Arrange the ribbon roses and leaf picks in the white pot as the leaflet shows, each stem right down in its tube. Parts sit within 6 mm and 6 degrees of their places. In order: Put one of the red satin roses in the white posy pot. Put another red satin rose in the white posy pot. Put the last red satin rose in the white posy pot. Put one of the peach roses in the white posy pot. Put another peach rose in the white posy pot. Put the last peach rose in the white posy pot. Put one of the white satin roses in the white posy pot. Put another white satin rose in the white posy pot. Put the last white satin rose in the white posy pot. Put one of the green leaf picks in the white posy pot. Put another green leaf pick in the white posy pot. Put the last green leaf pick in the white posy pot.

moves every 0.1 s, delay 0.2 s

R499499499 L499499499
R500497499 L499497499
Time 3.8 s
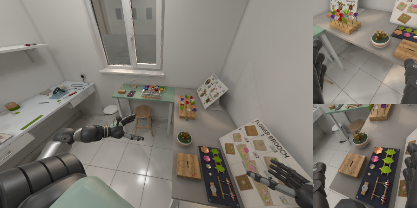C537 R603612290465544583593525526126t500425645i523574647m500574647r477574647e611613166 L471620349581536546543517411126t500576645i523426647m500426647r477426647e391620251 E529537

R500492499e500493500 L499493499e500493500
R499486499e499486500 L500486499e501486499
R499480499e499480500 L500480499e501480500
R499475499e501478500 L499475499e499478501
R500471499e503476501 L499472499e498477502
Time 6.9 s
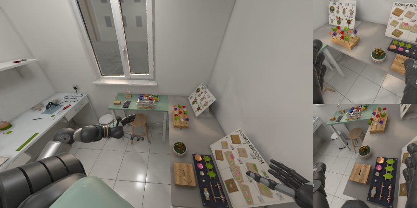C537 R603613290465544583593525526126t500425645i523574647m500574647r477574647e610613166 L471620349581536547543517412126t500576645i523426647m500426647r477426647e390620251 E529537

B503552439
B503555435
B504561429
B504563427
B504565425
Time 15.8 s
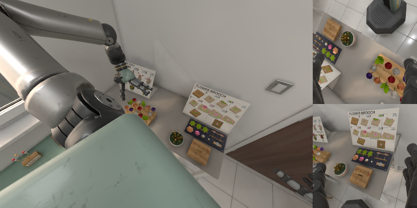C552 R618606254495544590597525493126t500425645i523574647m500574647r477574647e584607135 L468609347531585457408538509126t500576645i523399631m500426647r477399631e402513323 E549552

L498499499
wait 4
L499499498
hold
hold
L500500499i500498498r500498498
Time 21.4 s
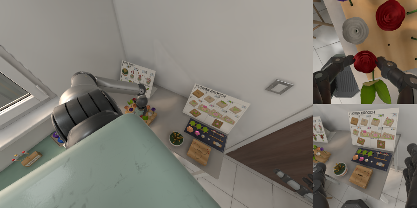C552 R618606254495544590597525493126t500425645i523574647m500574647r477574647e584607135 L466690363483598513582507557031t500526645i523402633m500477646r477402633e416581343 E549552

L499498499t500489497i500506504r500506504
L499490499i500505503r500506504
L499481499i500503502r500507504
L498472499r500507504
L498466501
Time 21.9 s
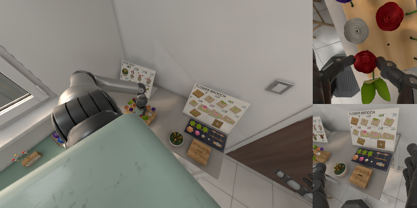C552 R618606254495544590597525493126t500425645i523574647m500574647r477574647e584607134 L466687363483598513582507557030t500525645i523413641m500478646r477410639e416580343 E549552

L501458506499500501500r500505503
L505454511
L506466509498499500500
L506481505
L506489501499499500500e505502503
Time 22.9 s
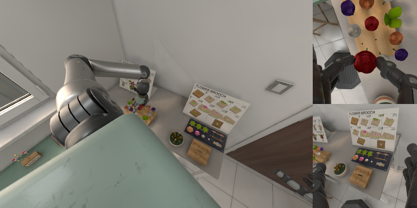C552 R618606254495544590597525493126t500425645i523574647m500574647r477574647e584607134 L471661368483598510581508558030t500525645i523413642m500478646r477419644e417565349 E549552

L506491500e506492505
L506490500500499499500e506491505
L510491495500498499500e508493506
L516493490499498499500e514495509
L519495487499498499500e516495510
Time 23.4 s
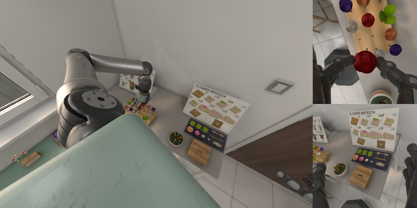C552 R618607254495544590597525493126t500425645i523574647m500574647r477574647e584607134 L474657368483598509580508559030t500525645i523413642m500478646r477419644e420560351 E549552

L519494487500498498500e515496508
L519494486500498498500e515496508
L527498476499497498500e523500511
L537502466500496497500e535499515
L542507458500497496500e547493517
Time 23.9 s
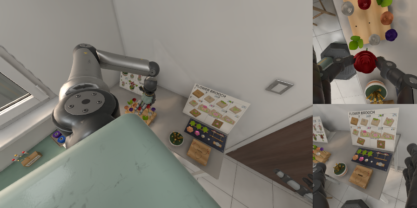C552 R618606254495544590597525493126t500425645i523574647m500574647r477574647e584607134 L485654361486599508577506563030t500525645i523413641m500478646r477419644e427557355 E549552

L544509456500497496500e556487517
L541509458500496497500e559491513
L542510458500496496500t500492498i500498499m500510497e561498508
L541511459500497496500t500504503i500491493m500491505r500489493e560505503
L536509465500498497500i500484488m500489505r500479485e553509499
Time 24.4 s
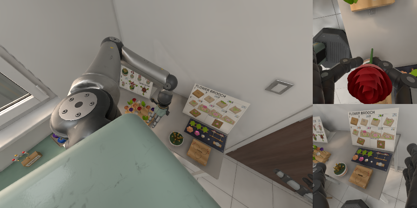C552 R618607254495544590597525493126t500425645i523574647m500574647r477574647e583607135 L508658339491599507573501568008t500516642i523413641m500491642r477419644e453554363 E549552

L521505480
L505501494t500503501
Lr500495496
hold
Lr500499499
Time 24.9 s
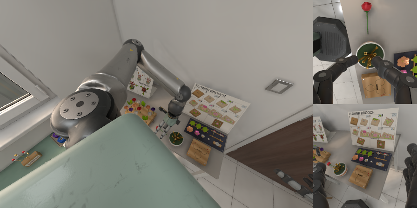C552 R618606254495544590597525493126t500425645i523574647m500574647r477574647e583607135 L520661328494600508571499570022t500521645i523398630m500481646r477399630e474556364 E549552

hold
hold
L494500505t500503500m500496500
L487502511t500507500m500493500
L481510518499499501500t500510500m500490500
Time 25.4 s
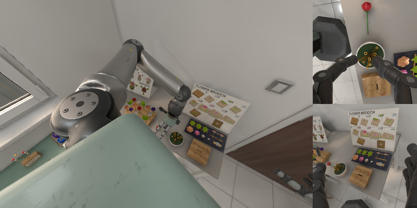C552 R618606254495544590597525493126t500425645i523574647m500574647r477574647e583607135 L520661328495600507571499570022t500521645i523398629m500481646r477398629e474556363 E549552

L477521523498499501500t500510500m500490500
L477533525498499502500
L479542525498498502500
L483547522497498502500e495516498
L486547518497499502500e503519497
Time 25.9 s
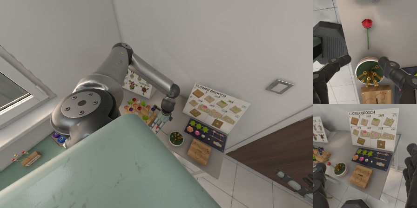C552 R618606254495544590597525493126t500425645i523574647m500574647r477574647e584607135 L511673339492600504570503571045t500532645i523398629m500469647r477398629e462560364 E549552

L489545514498499502500e508520497
L492539509499499501500
L495528504500499500500
L497518501500499500500
L499507500
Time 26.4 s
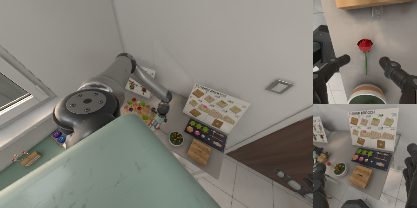C552 R618606254495544590597525493126t500425645i523574647m500574647r477574647e583607134 L504696347488599500568509573047t500533645i523398629m500468647r477398629e463570362 E549552

hold
hold
L499507499
L498516499500499500500
L497520498
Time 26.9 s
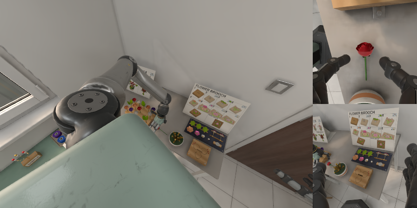C552 R618606254495544590597525493126t500425645i523574647m500574647r477574647e583607134 L504700347488599500568508573047t500533645i523398629m500468647r477398629e464573361 E549552

L498520498500499499500
L498518499
L498513500
L499507499
L500503499
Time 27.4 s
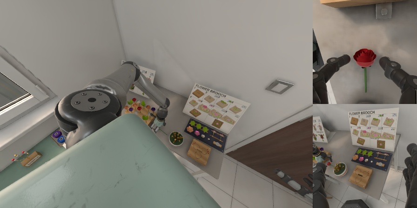C552 R618606254495544590597525493126t500425645i523574647m500574647r477574647e583607134 L503710347488599499567508574047t500533645i523398629m500468647r477398629e466579360 E549552

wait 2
Lt500498500m500502500
Lt500494500m500505500
Lt500491500m500508500
Lt500489500m500511500
Lt500496499i500501501m500505499r500500501
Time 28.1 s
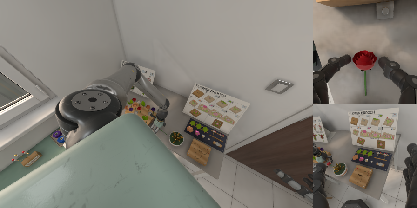C552 R618606254495544590597525493126t500425645i523574647m500574647r477574647e583607134 L503712347488599500567508574044t500532645i523398629m500470647r477398629e467580359 E549552

Lt500499500i500500499m500501500
Lt500496498i500501501m500507498r500502502
Lt500491497i500505504m500513496r500506505
Lt500488496i500506505m500517494r500506505
Lt500489497i500506505m500516495r500506505
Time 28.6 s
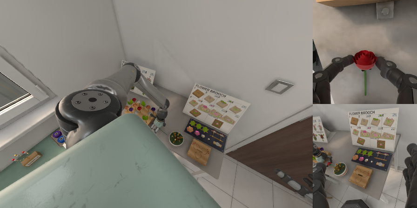C552 R618606254495544590597525493126t500425645i523574647m500574647r477574647e583607134 L503712347488599500567508574031t500525645i523398630m500476646r477398630e467580359 E549552

Li500506505r500506505
Li500507505r500507505
Li500507505r500507505
L499498500i500507504r500506504
L499490500i500507504r500506504
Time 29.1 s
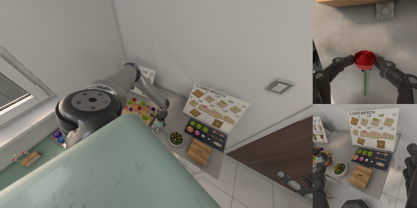C552 R618606254495544590597525493126t500425645i523574647m500574647r477574647e583607134 L503712347488599500567508574029t500524645i523408638m500477646r477408638e467580359 E549552

L500480499500499500500i500507504
L501470498499498500500i500507504
L502464497498494500500
L508466493493484500500e493483504
L514471489488474501500e497487503
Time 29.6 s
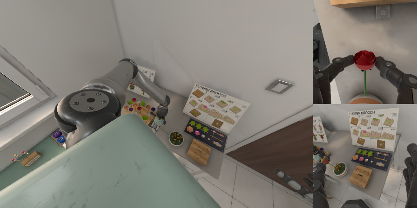C552 R618606254495544590597525493126t500425645i523574647m500574647r477574647e583607134 L503702346488599498565509576029t500524645i523418643m500477646r477415642e464576361 E549552

L516476488486469503500
L517479488485468504500
L516482488484469506500
L514484488484470508500
L514485488484470510500
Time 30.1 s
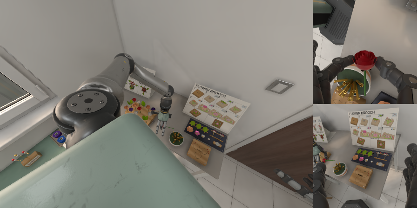C552 R618606254495544590597525493126t500425645i523574647m500574647r477574647e583607134 L511688340492596472520529593029t500524645i523420644m500477646r477415642e461570362 E549552

L514486488484471511500
L515487488484472513500
L515487489483474514500
L515488488483474516500
L514488488483475518500
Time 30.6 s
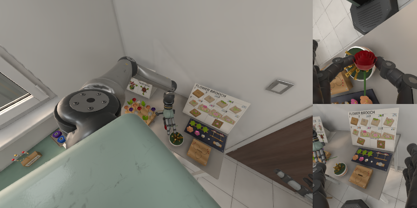C552 R618606254495544590597525493126t500425645i523574647m500574647r477574647e583607134 L519681334496583445468551580029t500524645i523420645m500477646r477415642e464574361 E549552

L514489487482477519500
L516489487481478520500e528510494
L516489486481480522500e533507494
L517488486482482523500e534505494
L518488484481484524500e535506490
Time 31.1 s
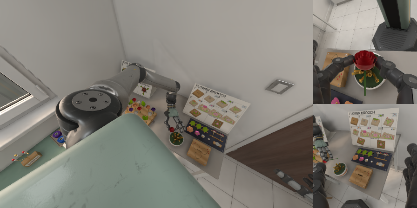C552 R618606254495544590597525493126t500425645i523574647m500574647r477574647e583607134 L528675327503560420422551536029t500524645i523420645m500477646r477415642e474580359 E549552

L520487483481485524500e536508488
L521488481482488523500e535510485
L521491481483491521500e535511482
L515499487490495513500e526510485
L507505493497498504500e515509489
